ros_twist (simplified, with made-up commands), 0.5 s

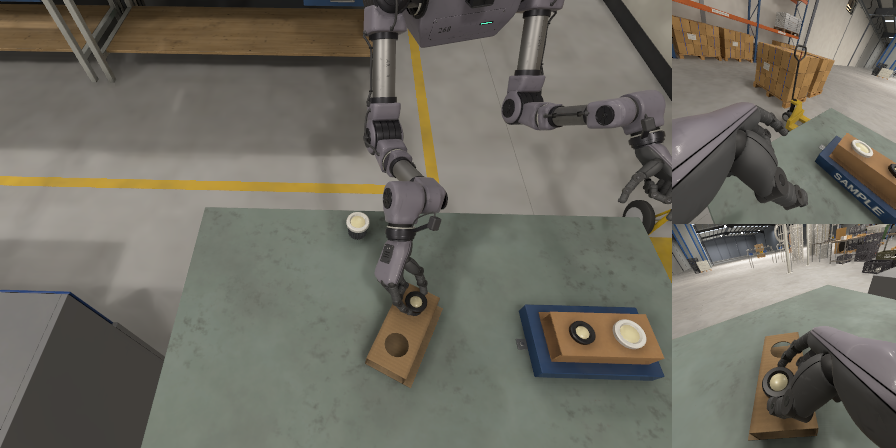R 697 -356 981, 56 37 -74, 47 -88 -8, 27, tips 15 18 124, 23 75 125, 5 45 63, -12 43 55, -28 40 51. L 659 202 1072, 53 -53 -67, -71 -71 0, 54, tips 15 1 124, 25 -93 126, 5 -44 74, -11 -40 66, -27 -37 59. Base. Camera 972 -606 1777, -53 14 -83, 26 96 0

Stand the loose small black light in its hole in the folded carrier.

right_twist: {linear: {x: 0.000, y: 0.000, z: -0.044}, angular: {x: 0.00, y: 0.00, z: 0.00}}
right_gripper: {position: 0.013}
right_thumb: {thumb_x: 0.000, thumb_y: 0.000, thumb_z: 0.000}
right_index: {index_x: 0.000, index_y: 0.000, index_z: 0.000}
right_middle: {middle_x: 0.000, middle_y: 0.000, middle_z: 0.000}
right_ring: {ring_x: 0.000, ring_y: 0.000, ring_z: 0.000}
right_little: {little_x: 0.000, little_y: 0.000, little_z: 0.000}
left_twist: {linear: {x: 0.000, y: 0.000, z: 0.000}, angular: {x: 0.00, y: 0.00, z: 0.00}}
left_gripper: {position: 0.054}
left_thumb: {thumb_x: 0.000, thumb_y: 0.000, thumb_z: 0.000}
left_index: {index_x: 0.000, index_y: 0.000, index_z: 0.000}
left_middle: {middle_x: 0.000, middle_y: 0.000, middle_z: 0.000}
left_ring: {ring_x: 0.000, ring_y: 0.000, ring_z: 0.000}
left_little: {little_x: 0.000, little_y: 0.000, little_z: 0.000}
cmd_vel: {linear: {x: 0.000, y: 0.000}, angular: {z: 0.000}}
